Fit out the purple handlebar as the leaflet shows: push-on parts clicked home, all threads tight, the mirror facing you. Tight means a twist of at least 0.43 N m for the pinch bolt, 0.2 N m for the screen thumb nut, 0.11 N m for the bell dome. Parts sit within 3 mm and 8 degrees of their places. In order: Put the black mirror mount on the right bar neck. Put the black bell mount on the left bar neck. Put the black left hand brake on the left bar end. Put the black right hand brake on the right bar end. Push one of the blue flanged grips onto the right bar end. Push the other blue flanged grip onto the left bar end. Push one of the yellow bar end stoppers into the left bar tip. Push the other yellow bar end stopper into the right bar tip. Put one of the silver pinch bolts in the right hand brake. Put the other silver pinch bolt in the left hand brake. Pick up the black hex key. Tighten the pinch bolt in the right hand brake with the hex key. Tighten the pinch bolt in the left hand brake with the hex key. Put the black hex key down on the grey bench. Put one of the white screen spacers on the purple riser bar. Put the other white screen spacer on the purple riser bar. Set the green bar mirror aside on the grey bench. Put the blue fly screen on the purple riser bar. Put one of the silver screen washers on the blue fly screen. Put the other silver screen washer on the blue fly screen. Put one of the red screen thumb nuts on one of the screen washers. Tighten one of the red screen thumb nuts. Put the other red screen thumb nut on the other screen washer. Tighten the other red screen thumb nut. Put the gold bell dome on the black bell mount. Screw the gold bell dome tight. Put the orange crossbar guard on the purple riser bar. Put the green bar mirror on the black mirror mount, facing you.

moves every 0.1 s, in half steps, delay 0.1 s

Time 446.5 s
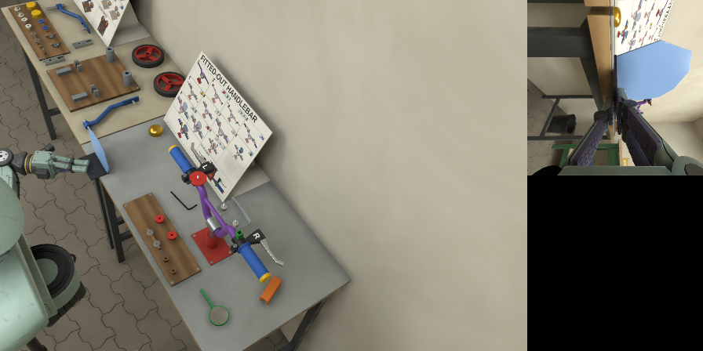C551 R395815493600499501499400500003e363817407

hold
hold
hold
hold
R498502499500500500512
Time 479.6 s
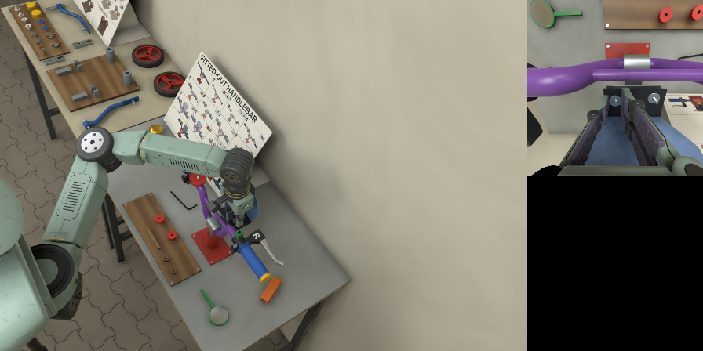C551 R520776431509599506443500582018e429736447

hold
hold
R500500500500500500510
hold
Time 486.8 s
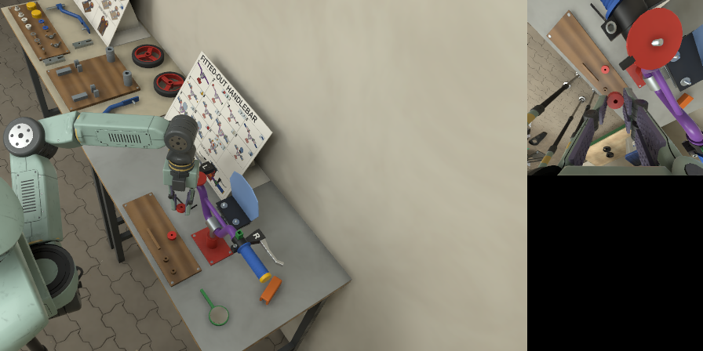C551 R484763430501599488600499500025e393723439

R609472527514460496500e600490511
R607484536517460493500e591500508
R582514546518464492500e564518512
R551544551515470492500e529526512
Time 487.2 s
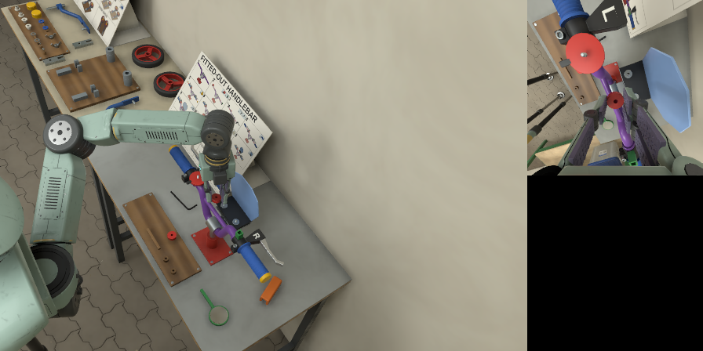C551 R507758437505600498596496529025e415720442

R521554540512478492500e499522510
R504550522507486495500
R496536510
R498520506501498498500
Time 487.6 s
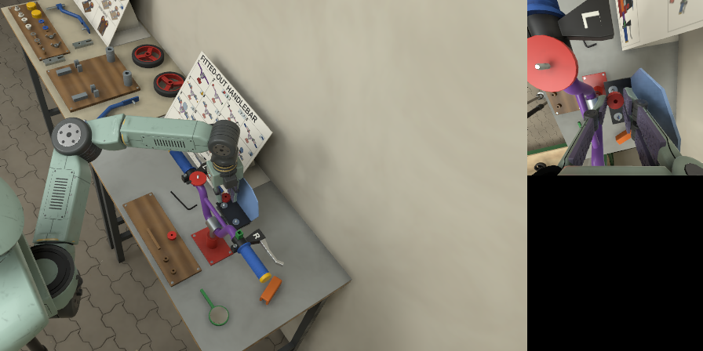C551 R511768443508599506591490541025e418725444

hold
hold
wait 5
R501504498503500500500
R500508497
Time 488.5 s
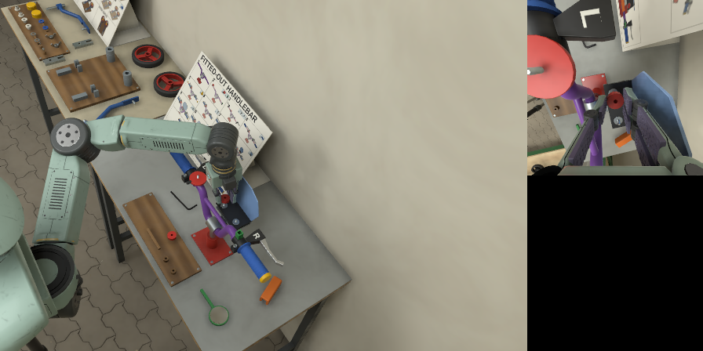C551 R511770444509599506590489542025e417726444

R500512497503500500500
R500512500
R500510500
R500508500
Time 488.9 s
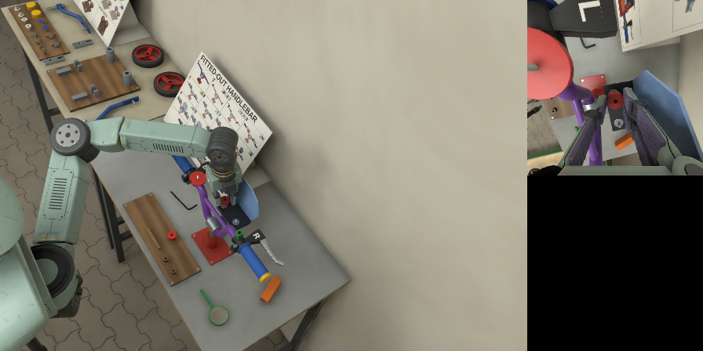C551 R511772443509599508590488541025e416726444

R500506500
R500506500
hold
hold
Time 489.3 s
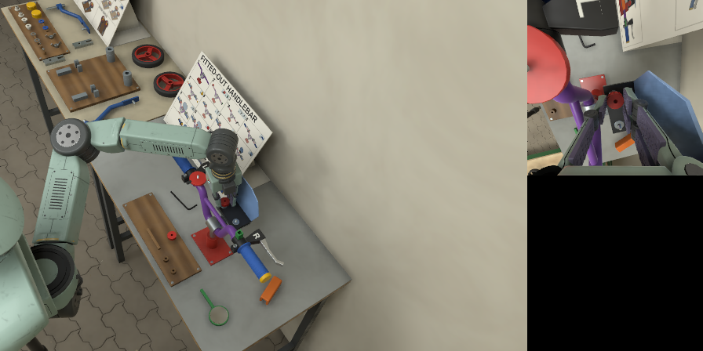C551 R511773443509599508590489541025e416727445

hold
R500504500
R500508500
hold
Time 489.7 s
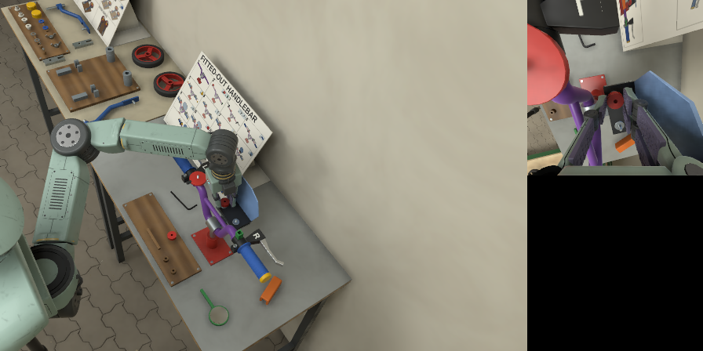C551 R511774443509599508590489541025e416727445

hold
R502502501503546503507
R502502501506594505500
R503502503508612507500
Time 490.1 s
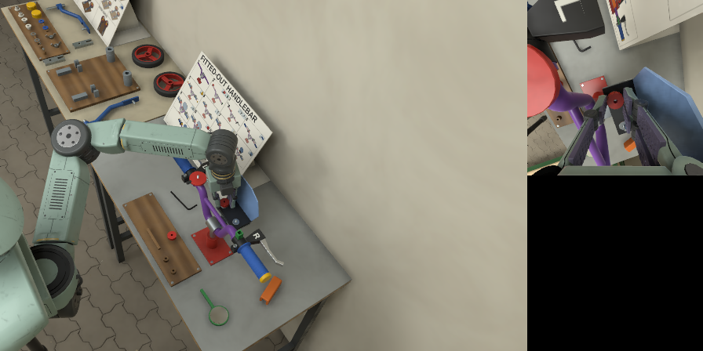C551 R511774443509599507597490521026e416728445

R503502503510616506500
R502502501510614506500
R502502501513616506500
R503502500512616508500
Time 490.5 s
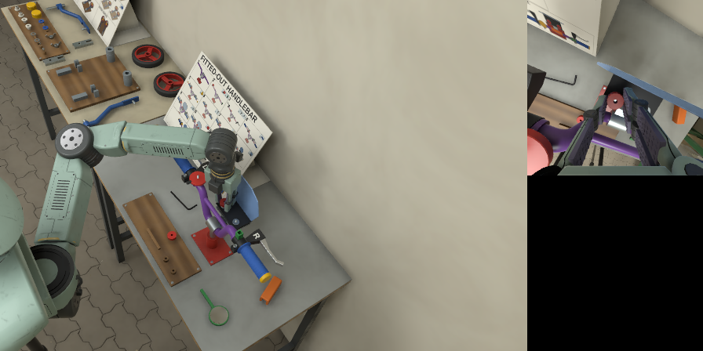C551 R510774444510599506580496441026e417734447

R503502500510614506500
R503502500510614506500e503508503
R503500500512616508500e498494499
R503500500512614508500
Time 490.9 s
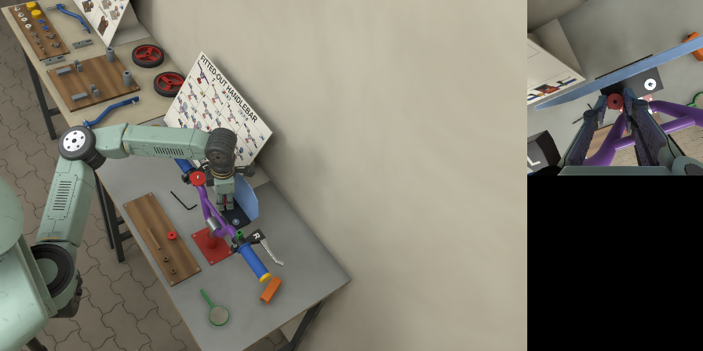C551 R511774444510599506520504402026e418738448

R503500500512616508500
R501502498510614506500e498494499
R500502500510614506500
R500502500510612506500
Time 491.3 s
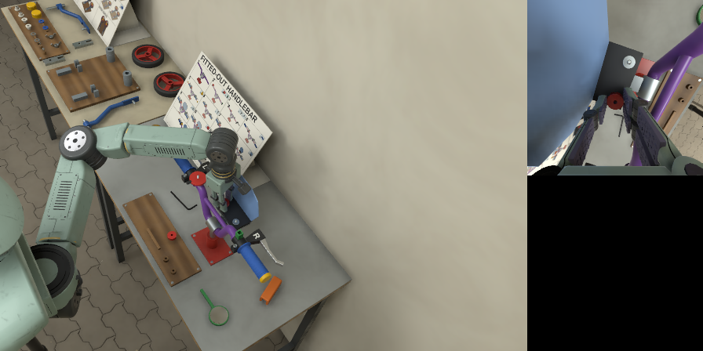C551 R511774444509599506432510427026e418737448

R500502500512614508500e502506501
R500500500512616508500e498486496
R500500500510612506500
R500500500510614506500
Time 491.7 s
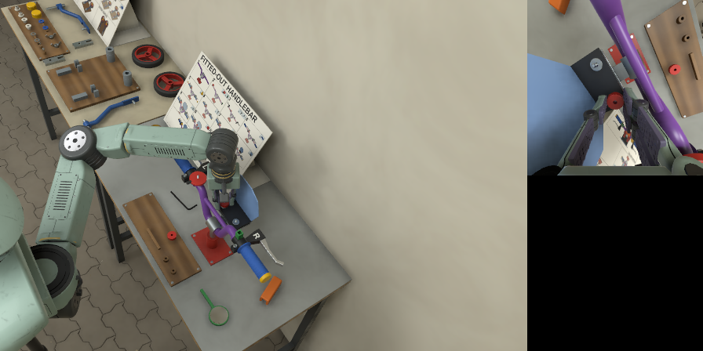C551 R511774444509599506400509502026e418737448

R500500500512616508500e500500500
R502500501512614508500e498484496
R502500501512612508500
R502500501512612508500
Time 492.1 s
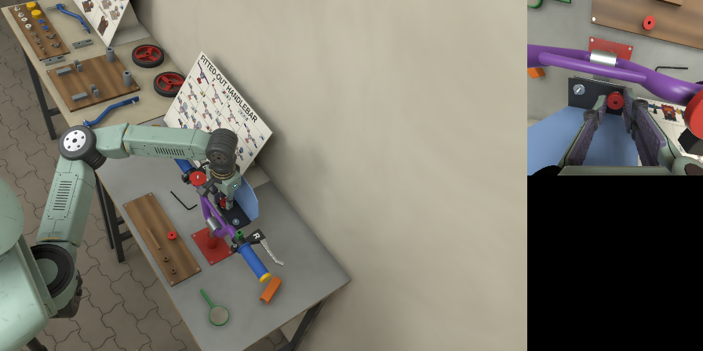C551 R511775444509599506435501576026e418737448

R502500501512606508500
R502500501507570504500
hold
hold
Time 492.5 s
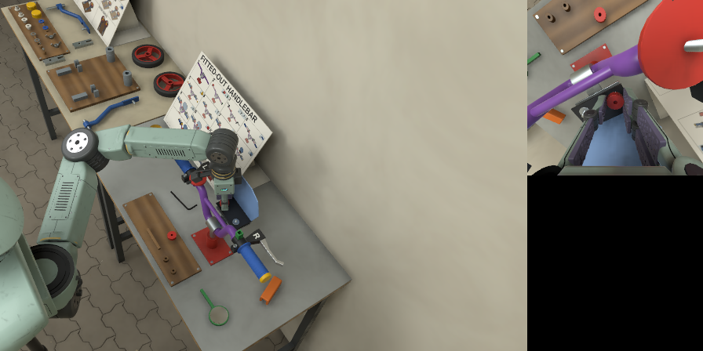C551 R511775444509599506491495599026e419740449

hold
R502500501503500500510
R502500501503500500508
hold
R500500500
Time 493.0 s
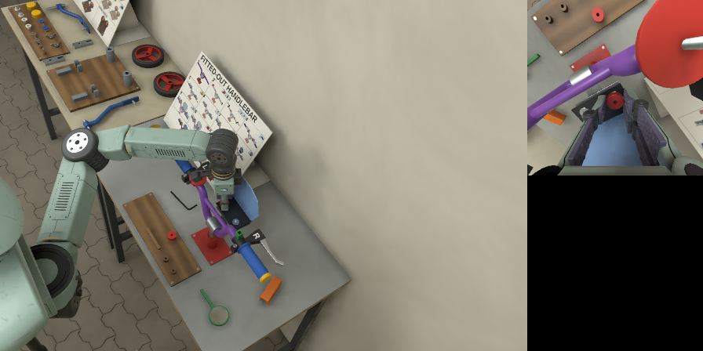C551 R511775444509599507491494599027e419740449

hold
hold
R500500500496474499500
R500498500493430496500
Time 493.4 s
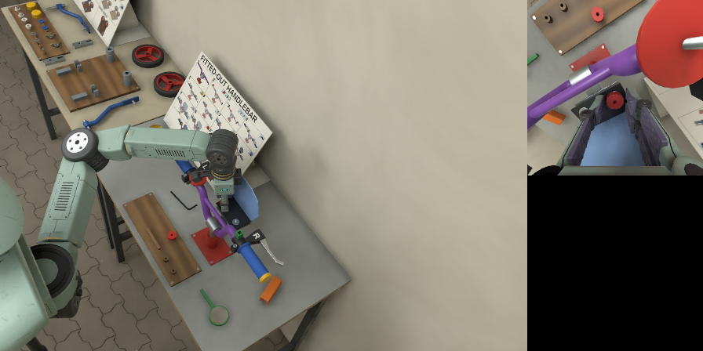C551 R511775444509599507491494599034e419740449

R500498500490398494500
R500500500489386491500
R500500500491386492500
R500500500490386494500
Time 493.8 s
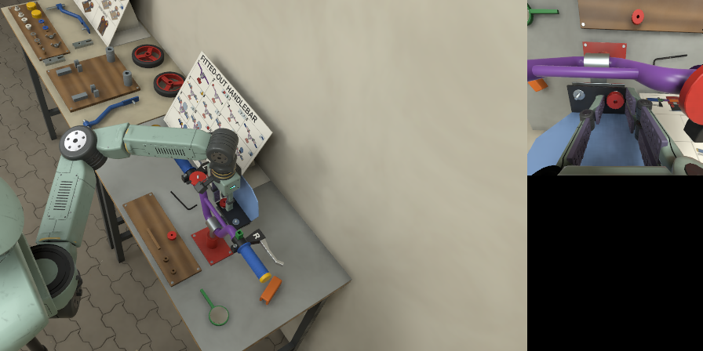C551 R511774444509599507432501573034e418737448

R500500500488386492500
R499500502488384492500
R500500500488384492500
R500500500489386491500e491466486
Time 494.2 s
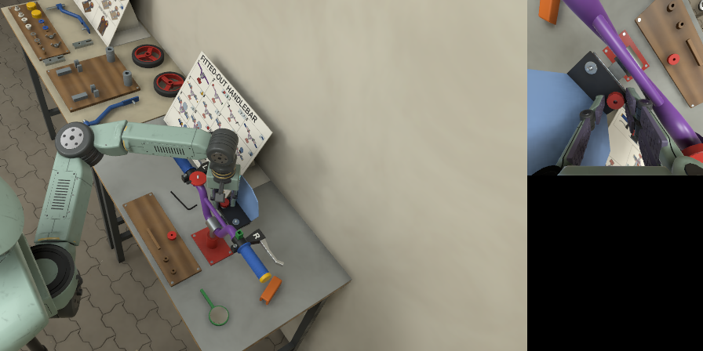C551 R511775444509599506400509498034e417732447

R500500500491386492500e495490496
R498498499490388494500
R500500500488384492500e498496499
R500500500489386491500e500508503
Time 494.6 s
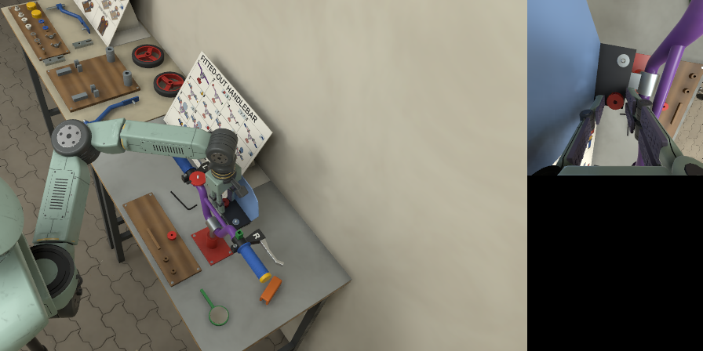C551 R511774444509599506437511423034e416728445

R500500500489384491500
R500500500488384492500e498498499
R500500500488384492500e503506503
R500500500490384494500
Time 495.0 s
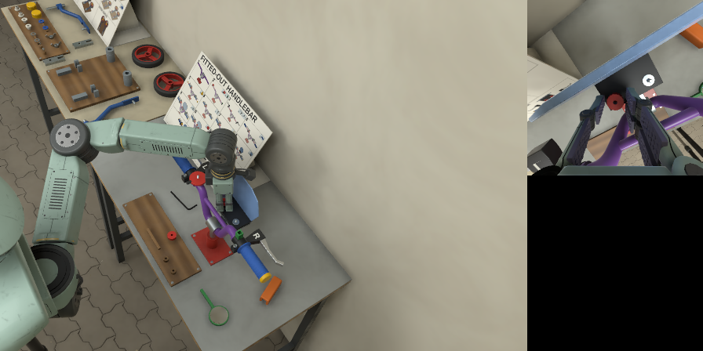C551 R511774444510599506516505401034e416728445

R500500500490384494500e502504501
R500500500490386494500e500506503
R502502501488388492500
R500500500489386491500e500500500
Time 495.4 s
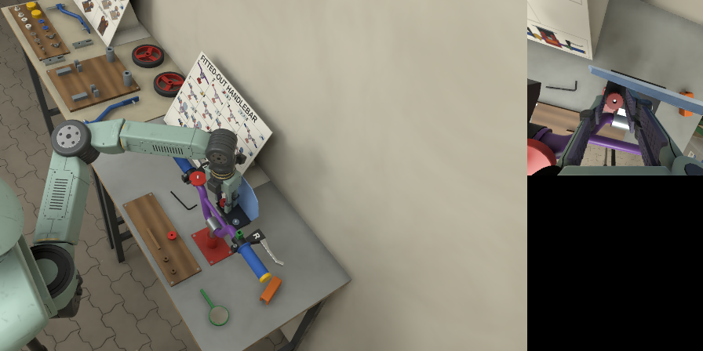C551 R511774444509599507579497439034e416729445

R498498499491386492500e502506501
R500500500490384494500
R502500501488384492500e504502501
R500500500488386492500
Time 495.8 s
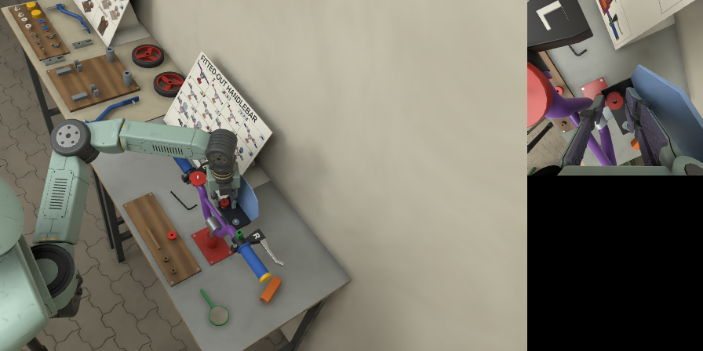C551 R511774444509599507595489529034e416727445

R500502500491410495500e498496499
R500498500497454497500
hold
hold
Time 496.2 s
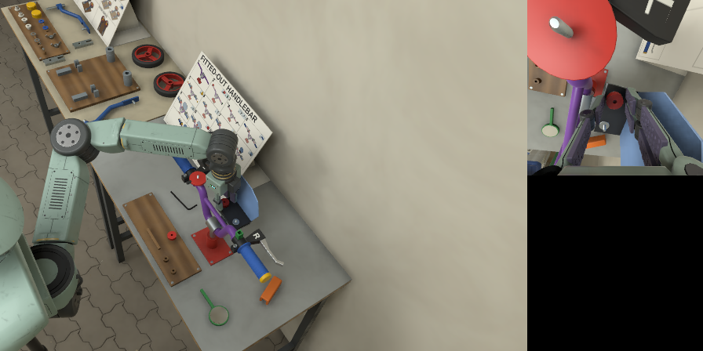C551 R511774444509599507560489579034e416727445

hold
R500502500500500500489
hold
hold
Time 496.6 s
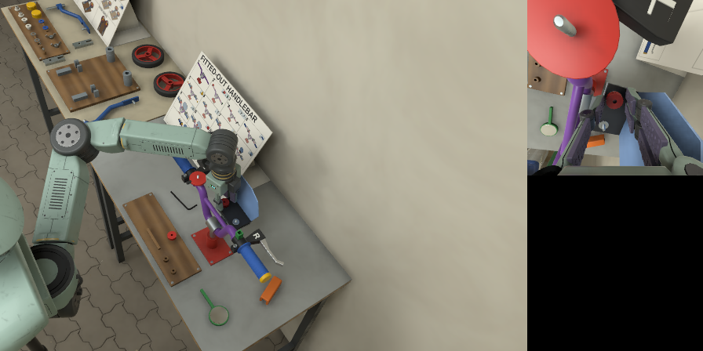C551 R511774444509599507560489579032e416727445

hold
hold
hold
R500498503502526501500
R500498503506570505500
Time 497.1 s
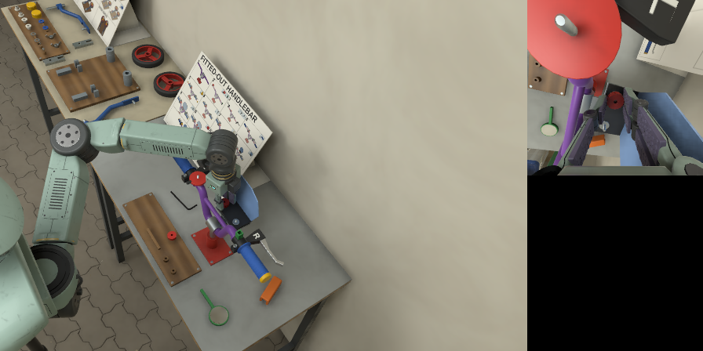C551 R511775443509599507560489579026e416727445

R500498503510602506500
R502498501513616506500
R502498501512616505500
R502498501510616506500
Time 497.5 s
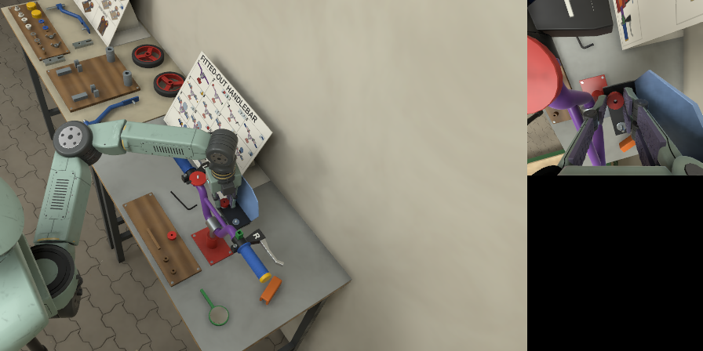C551 R511775443509599507596490526026e417731446

R502498501512618508500
R502498501512618508500e509528508
R502500501510614506500
R503500500510616506500e502504501
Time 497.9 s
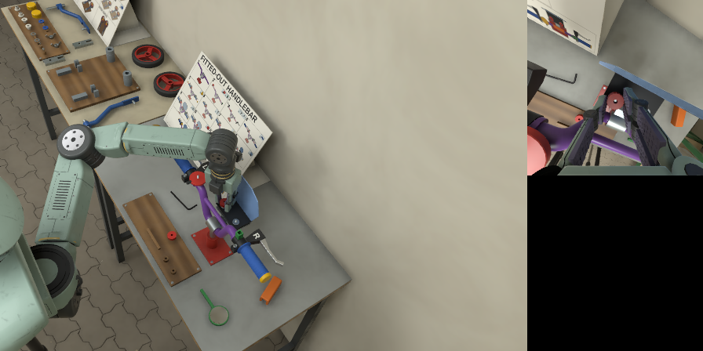C551 R510775444509599507589495454026e418737448

R503500500512618508500e497490497
R503500500512616508500
R503500500510616506500
R501500498510616506500e498494499
